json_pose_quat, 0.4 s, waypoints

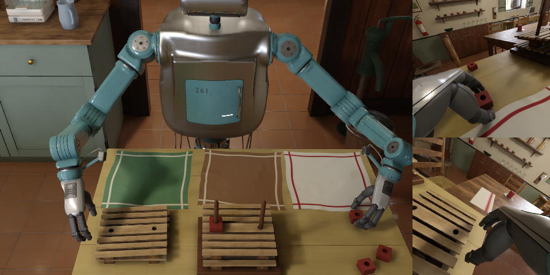R 641 -344 871, 0 21 -98, 100 -1 0, 69, tips 15 5 125, 21 88 126, 4 89 126. L 560 421 820, -3 -50 -87, -100 6 0, 52, tips 15 -13 124, 22 -81 126, 4 -80 125. Base. Camera 1398 -28 1779, -78 0 -62, 0 100 0
{"right": {"position": [0.641, -0.344, 0.871], "rotation": [0.077, -0.707, -0.699, -0.075], "gripper": 0.069, "thumb": [0.015, 0.005, 0.125], "index": [0.021, 0.088, 0.126], "middle": [0.004, 0.089, 0.126]}, "left": {"position": [0.560, 0.421, 0.820], "rotation": [0.188, 0.661, -0.705, 0.177], "gripper": 0.052, "thumb": [0.015, -0.013, 0.124], "index": [0.022, -0.081, 0.126], "middle": [0.004, -0.080, 0.125]}, "base": [0.000, 0.000, 0.000]}

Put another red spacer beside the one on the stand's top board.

{"right": {"position": [0.642, -0.344, 0.871]}, "left": {"position": [0.562, 0.420, 0.821], "gripper": 0.043, "thumb": [0.015, -0.020, 0.124], "index": [0.022, -0.074, 0.126], "middle": [0.004, -0.073, 0.125]}}
